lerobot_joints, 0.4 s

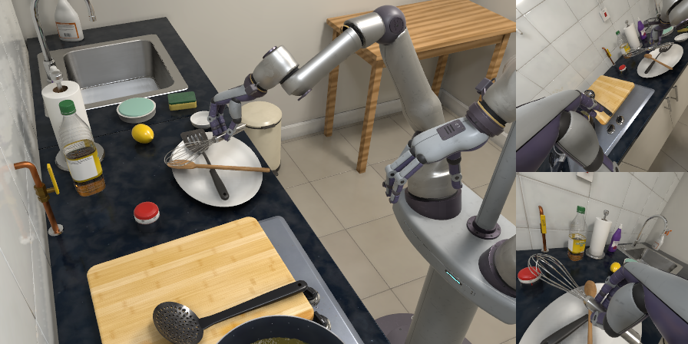R joints 3 14 103 -67 38 99, 577 -416 1057, 28 16 -95, 56 -83 3, 14, tips 18 34 137, 24 66 138, 5 63 138, -13 60 134. L joints -46 -1 96 -30 66 26, 381 119 1219, 0 0 -100, -93 36 0, 106, tips 17 12 136, 28 -115 137, 6 -116 138, -18 -116 134. Camera 943 616 1810, -32 -71 -63, -91 42 -1
{"right_j1.pos": 3.2, "right_j2.pos": 13.9, "right_j3.pos": 103.0, "right_j4.pos": -67.4, "right_j5.pos": 37.9, "right_j6.pos": 98.7, "right_grip.pos": 13, "right_thumb_x.pos": 17.7, "right_thumb_y.pos": 33.7, "right_thumb_z.pos": 136.6, "right_index_x.pos": 23.7, "right_index_y.pos": 65.6, "right_index_z.pos": 138.0, "right_middle_x.pos": 5.5, "right_middle_y.pos": 62.8, "right_middle_z.pos": 138.1, "right_ring_x.pos": -12.5, "right_ring_y.pos": 59.5, "right_ring_z.pos": 133.7, "left_j1.pos": -46.1, "left_j2.pos": -1.1, "left_j3.pos": 95.7, "left_j4.pos": -29.6, "left_j5.pos": 66.0, "left_j6.pos": 26.1, "left_grip.pos": 100, "left_thumb_x.pos": 16.6, "left_thumb_y.pos": 12.1, "left_thumb_z.pos": 135.8, "left_index_x.pos": 28.4, "left_index_y.pos": -114.9, "left_index_z.pos": 137.3, "left_middle_x.pos": 5.5, "left_middle_y.pos": -115.6, "left_middle_z.pos": 137.8, "left_ring_x.pos": -17.6, "left_ring_y.pos": -116.0, "left_ring_z.pos": 133.8}

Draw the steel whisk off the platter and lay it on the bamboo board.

{"right_j1.pos": -8.6, "right_j2.pos": 22.5, "right_j3.pos": 97.3, "right_j4.pos": -69.4, "right_j5.pos": 51.6, "right_j6.pos": 112.1, "right_grip.pos": 0, "right_thumb_x.pos": 16.7, "right_thumb_y.pos": 59.7, "right_thumb_z.pos": 127.6, "right_index_x.pos": 22.7, "right_index_y.pos": 50.9, "right_index_z.pos": 132.6, "right_middle_x.pos": 5.5, "right_middle_y.pos": 53.6, "right_middle_z.pos": 134.0, "right_ring_x.pos": -12.6, "right_ring_y.pos": 55.5, "right_ring_z.pos": 132.1, "left_j1.pos": -46.2, "left_j2.pos": -1.1, "left_j3.pos": 95.8, "left_j4.pos": -29.5, "left_j5.pos": 66.0, "left_j6.pos": 26.1, "left_grip.pos": 100, "left_thumb_x.pos": 16.5, "left_thumb_y.pos": 12.1, "left_thumb_z.pos": 135.8, "left_index_x.pos": 28.4, "left_index_y.pos": -114.9, "left_index_z.pos": 137.3, "left_middle_x.pos": 5.5, "left_middle_y.pos": -115.6, "left_middle_z.pos": 137.8, "left_ring_x.pos": -17.6, "left_ring_y.pos": -116.0, "left_ring_z.pos": 133.8}
